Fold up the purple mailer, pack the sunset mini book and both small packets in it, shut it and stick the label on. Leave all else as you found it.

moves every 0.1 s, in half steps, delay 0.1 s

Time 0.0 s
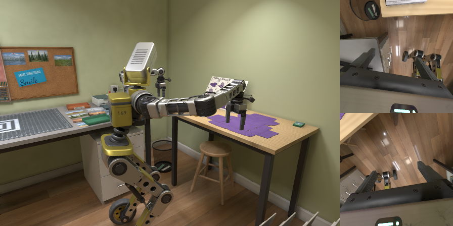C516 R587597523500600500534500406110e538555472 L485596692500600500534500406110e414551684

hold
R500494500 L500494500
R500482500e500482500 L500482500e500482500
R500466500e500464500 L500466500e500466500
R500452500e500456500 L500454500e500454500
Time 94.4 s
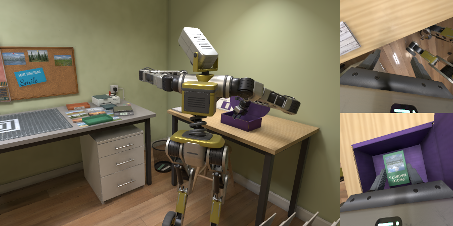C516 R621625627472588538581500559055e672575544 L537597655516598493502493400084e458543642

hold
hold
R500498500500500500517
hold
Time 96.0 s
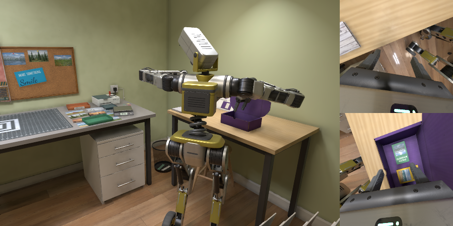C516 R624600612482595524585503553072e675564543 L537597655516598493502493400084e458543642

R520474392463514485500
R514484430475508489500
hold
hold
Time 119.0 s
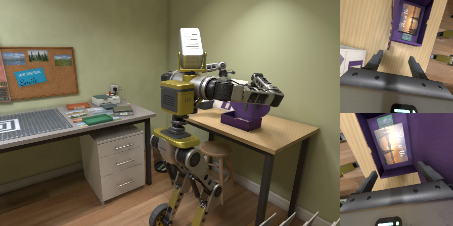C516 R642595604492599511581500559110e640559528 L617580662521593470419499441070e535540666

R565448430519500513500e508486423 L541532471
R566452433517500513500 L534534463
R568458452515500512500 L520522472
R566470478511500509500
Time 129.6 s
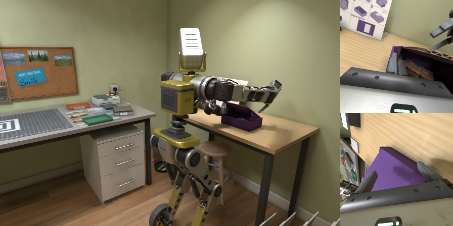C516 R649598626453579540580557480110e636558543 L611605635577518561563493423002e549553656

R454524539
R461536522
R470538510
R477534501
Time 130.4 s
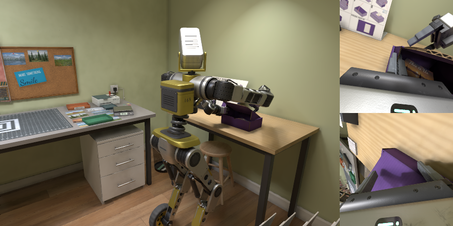C516 R637608633454579540580557480110e634564545 L611605635577518561563493423002e549553656

hold
hold
L501504502498500501532
hold
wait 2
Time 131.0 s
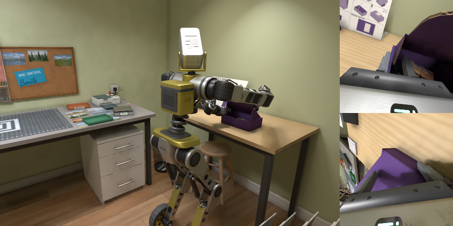C516 R637608633453579540580557480110e634564545 L611606635577519561563492423034e549553656

L492498496497502509500
L475492481490506527500
L461484467482508540500e479454520
Re500500500 L463472453478506541500e485448511
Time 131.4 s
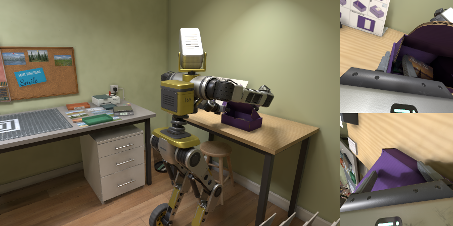C516 R637608633453579540579557480110e634564545 L608605632575531558562496422034e547551658

L472462442479504537500e498450501
L481452432479504532500
L488446428482502527500
L498452431484500522500
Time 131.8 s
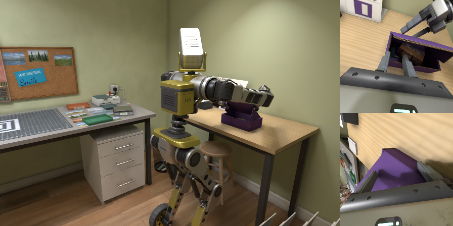C516 R637608633453579540579557480110e634564545 L602595619565558548560500420034e546540658

L505462435489500516500
L514470440493500511500
L517474446494500506500
L522474452496500506500e530478458
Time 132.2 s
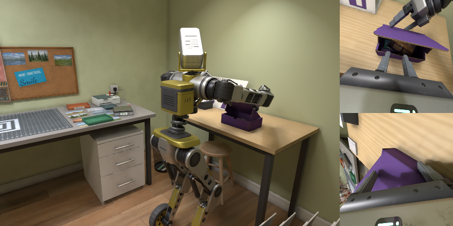C516 R637608633453579540579557480110e634564545 L603588606558569544560500420034e553537651

L526468464497500503500e520454459
L532460481e506452475
L530460496
L518476502
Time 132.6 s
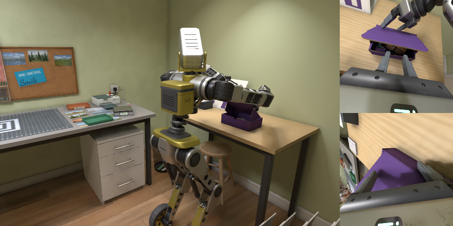C516 R637608633453579540579557480110e634564545 L609580599557570542560500420034e557529644

L505492503500500500500
L501500502
hold
L500502500
hold
R499502498 L503500503
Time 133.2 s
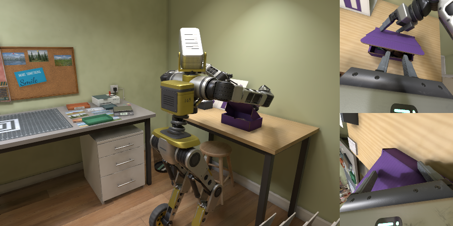C516 R637608633453579540579557480110e634564545 L611578600557571542560500420034e557528644

R499502496 L515496508
R500502494 L523496513
L521504512
L513516506
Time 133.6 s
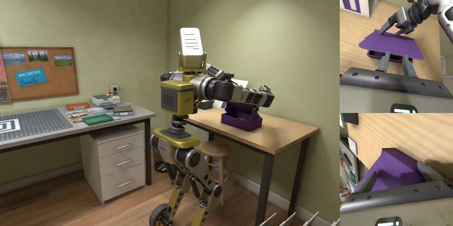C516 R637608632453579541579557480110e634564544 L614578601557571542560500420034e557528644

L503528501
L497538497
R497502499498500501500 L497548499
L500554500e508520497
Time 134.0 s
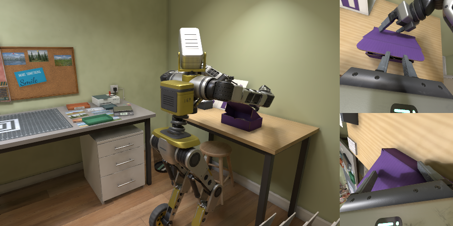C516 R638608632454579541580557480110e634564544 L613583601557570542560500420034e558531644

R495500497 L503556503
L507556508
L510554509
L510550509
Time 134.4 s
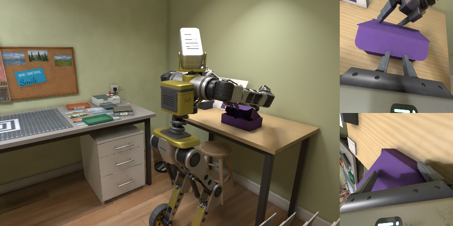C516 R638608633454579541580557481110e634564544 L613594600556571542560500420034e559535643

L510548509
R497502497 L514540510
R497504499 L520524516
R497508499 L529510522e496496506
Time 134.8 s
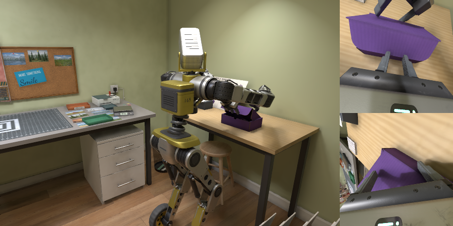C516 R638608632454579541580556480110e634564544 L615602602557571542560500420034e560541643

R497510499 L534498526
R497510499 L532492525
L520492516
L509498508
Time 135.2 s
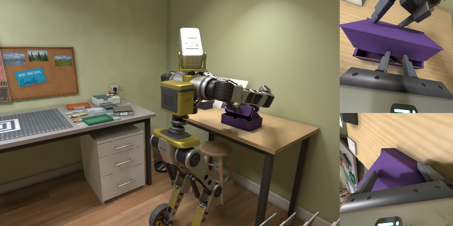C516 R638609632454579541580557480110e634564544 L621602606557571542560500420034e559540644

hold
hold
R497502499 L504516499498500501500
R497498499 L507532496499498503500
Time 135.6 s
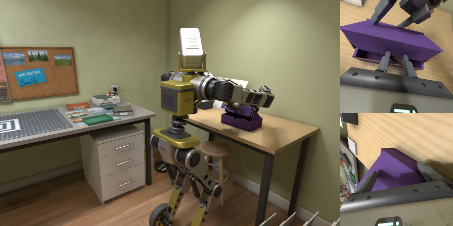C516 R638609632454579541580557480110e634564544 L621602606557571542560500420034e559540645

L514540497499502504500
L524538502502506506500
R497498499 L532536508502510506500
R497498499 L534534507502512506500
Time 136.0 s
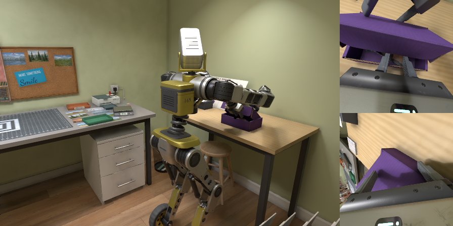C516 R637608632454579540580557480110e634564544 L625610606555573541558502419034e561545643

L533532510501510504500
L529530511501508504500e506508492
L523526511
L516524511
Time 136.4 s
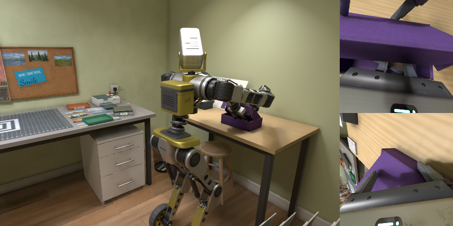C516 R637608632454579540580557480110e634564544 L631617608555574539553505415034e562548641

L509522508
L504520507
hold
L501508504
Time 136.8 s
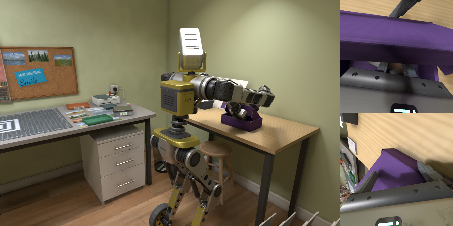C516 R637608632454579541580557480110e634564544 L633620609556573539552505415034e562550640

hold
hold
hold
L504506505498494501500
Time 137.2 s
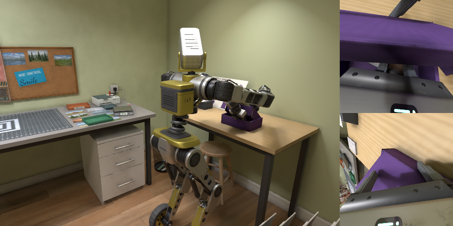C516 R637608632454579541580557480110e634564544 L633620609556573539552505415034e562551640

L508506506500488500500
L513508506502486499500
L516508503502484499500
L516508505502482499500
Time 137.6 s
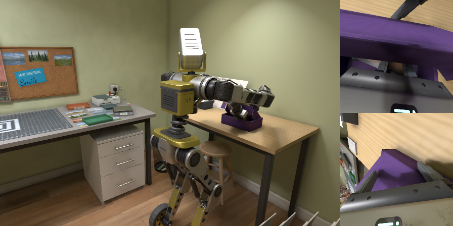C516 R638608632454579541580557480110e634564544 L634620610554571544559505419034e564552638

L515506506502482499500
L512506504502484499500
L509502503502486499500
L503494501
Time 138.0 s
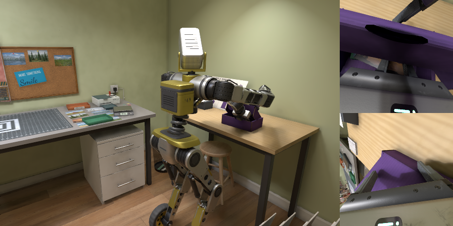C516 R637608632454579541580557480110e634564544 L637620610551569552568505427034e566554633

L493484498499498503500
L479476494496504501500e491476522
L465474491494510500500e486470532
L458474489493514498500
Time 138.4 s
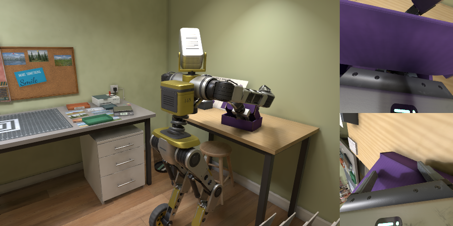C516 R637608632453579541579557480110e634564544 L635617609551569551568504426034e566552633

L456472488493514498500
L458470487494510500500
L461466486
L461462486
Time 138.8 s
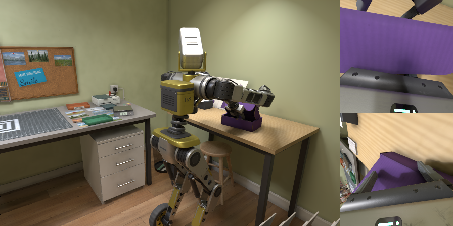C516 R637608632453579540579557480110e634564544 L625609606556571543561500421034e562546642

L463462485500500500500
L469464489e495470504
L477468493e495472504
R500504500 L491480499e497488503
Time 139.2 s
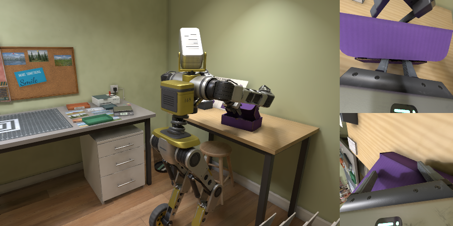C516 R637608632453579540579557480110e634564544 L618602604556571543561500421034e561542643

R500506500 L507492508e496496506
R500510500 L521504518
R499512498 L529508522
L523504518
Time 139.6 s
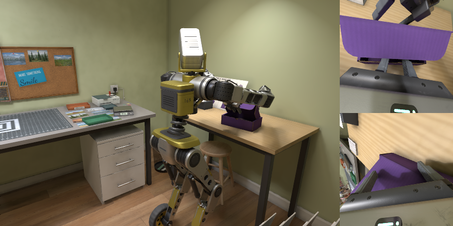C516 R638608632453579541579558479110e634564544 L620602605555571543561500421034e560541644

hold
hold
hold
hold
L498492494
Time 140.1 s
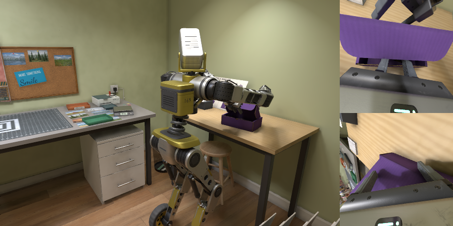C516 R638608632452579539578558479110e633564545 L621602606555571543562500421034e560541644

L488490483
L478488474502498499500
L475486468502494499500
L471480463500488500500e519488468
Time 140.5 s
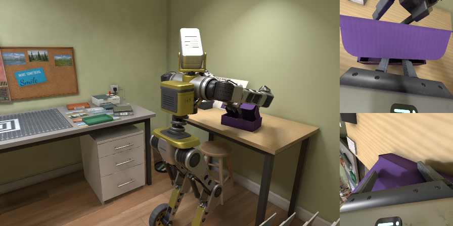C516 R637609632453579539579558479110e634564545 L618601603556571544562500422034e561541642

L468472462500484500500e521488463
L475464468501484502500e517486469
L483458476501486502500e511470471
L497448491500492500500e501442477
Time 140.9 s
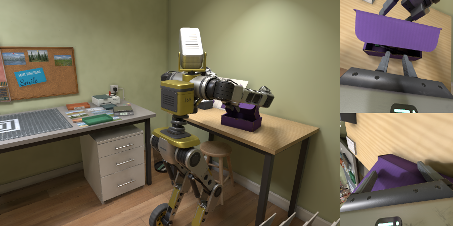C516 R637610632453579540579557479110e634564544 L612595596551571549570500428034e565539636

L506444500500496500500e489426487
L515450512e485442499
L524460521
L534474531
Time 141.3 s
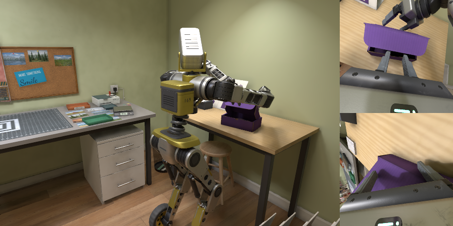C516 R637610632453579540579557480110e634565544 L613584595548571552573500431034e563526633

L537486534
L525496523
hold
L500500500
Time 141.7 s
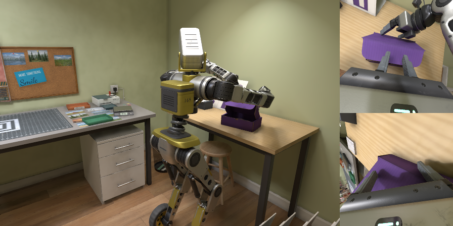C516 R637610632454579540579557480110e634565544 L620580601548571552573500431034e561525636

hold
hold
L500516500500498500500
L499530498500496500500
L502536499
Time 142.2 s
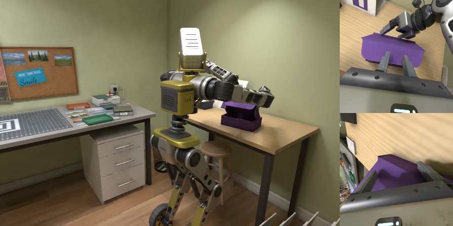C516 R637610632454579540580557480110e634565544 L620581601548571552573500432034e562526636

R498500501500498500500 L503532501
R493498498500492500500 L503530501
R490496495500486500500 L500530500
R487496494500482500500 L500530500e505510496
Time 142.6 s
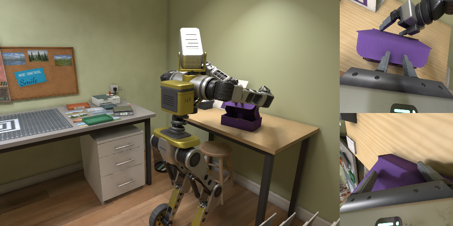C516 R637609632453579539580557482110e634564545 L620588601547571553574500433034e563530635

R487498494500482500500 L501530502
R487498494500482500500 L503528503
R488500496499484498500 L503530503
R493502498499490498500 L503528503
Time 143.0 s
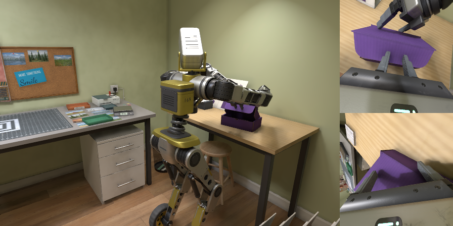C516 R634608631448579533581558492110e632563547 L620594601547571552574500433034e564533634

R497506499 L506528506
R499508498 L510524511
R499510498 L514516516
L511508515
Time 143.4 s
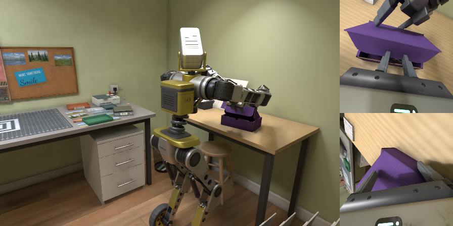C516 R633608631447579531582557496110e632563549 L621600602547571552574500433034e565536634

hold
L504500505
hold
hold
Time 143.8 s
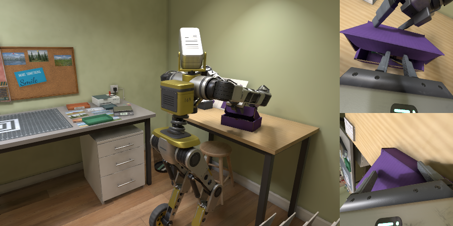C516 R633609631447579531582557496110e632563549 L622601604547571552574500433034e565537635

hold
R500512500497498499500 L502506499500498500500
R500514500 L501512497
R499518498497498497500 L499518496
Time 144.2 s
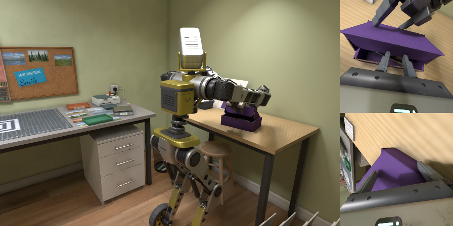C516 R633609631446579530582558496110e631563549 L622602603547571552574500433034e565537635

R499520498496500493500 L497518497
R499524498494500489500 L495518497e504502492
R499524498494502487500 L494518496e504502492
R499524498492502488500 L496518495
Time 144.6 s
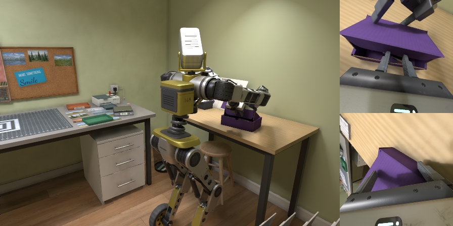C516 R633611631449581529584554496110e631564550 L621606602547571553574500433034e566539633

R501522497492502490500 L496518495
R500522500492502490500 L497514497
R500520500493502492500 L495510497
R500516500 L486498490
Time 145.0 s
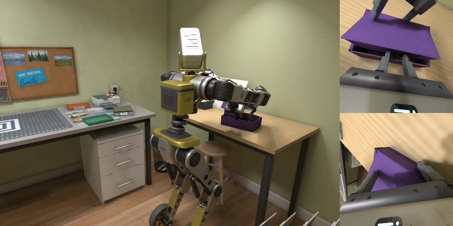C516 R633613631455585526587548494110e631563550 L620609601547571552574500433034e567541632

R499514498497502497500 L471484484498500501500
L456474500492500507500
L443472526487500513500
R500512500496502495500 L439474550489502516500e452468571
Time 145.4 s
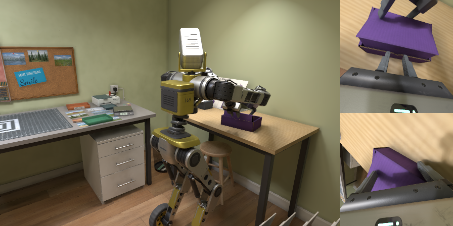C516 R633614631455586525588548493110e631563550 L613606600545574550574500433034e566540634

R500516500496502493500e501494502 L440476565495508516500
R500516500496502493500 L447482579508516516500
R499516498 L452492590518522517500
R499518498497502497500 L457498597527526516500
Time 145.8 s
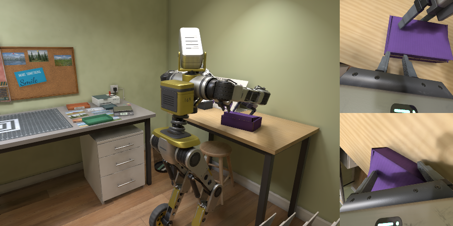C516 R633615631458588524589545492110e631562550 L601601615540579547568509427034e554533649

R499520498 L458498601530528515500
R500520500 L459498603532530514500e430470543
R500518500 L461498602532530514500e426468538
L461498602532530514500e418478538
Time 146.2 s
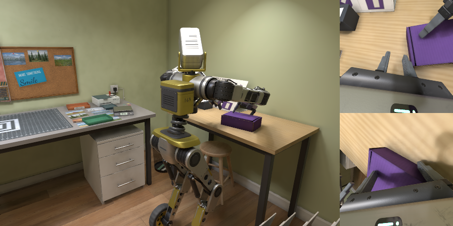C516 R633617631459588523589544492110e631563550 L592601636542572555549533419034e540528660

R502506499 L459500603531530517500e402506548
R503480501 L458500601531532517500e383532552
R508452504499500498500 L458500601532532514500e371548544
R512436498503494495500 L458498601532530514500e359550533
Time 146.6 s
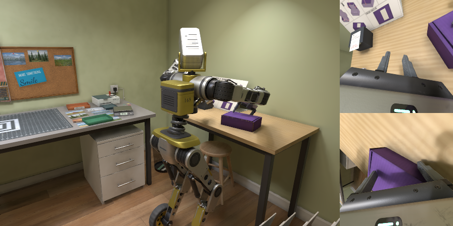C516 R633614631459588523589544492110e631563551 L583601658548564560525555421034e518528670

R514444487504486492500 L458498601532530514500e353556516
R518458471505476490500 L459500603532530514500e354556499
R519468462508468487500 L459498603532532514500e360556480
R523474454509464484500 L459498603532532514500e375550468
